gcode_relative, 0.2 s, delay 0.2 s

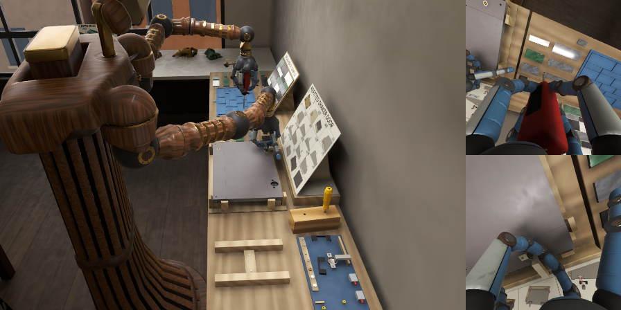R 663 364 77, 0 0 -100, 99 16 0, 12, tips 0 -16 163, 145 0 158, 0 16 163, -146 0 158. L 619 644 281, -2 -1 -100, -83 56 1, 35, tips 0 29 177, 30 -3 177, 2 -26 176, -25 -2 176. Base. Camera 181 -1121 1097, 17 80 -57, 98 -21 -1

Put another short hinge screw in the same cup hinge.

T1 G91 G1 X-0.4 Y-3.6 Z17.6 A0.0 B0.0 C0.0 S13.6
T1 M100 (thumb) 0.0 -1.6 -0.2
T1 M100 (middle) 0.0 2.3 -0.1
T2 G91 G1 X0.0 Y0.0 Z0.0 A0.0 B0.0 C0.0 S20.6
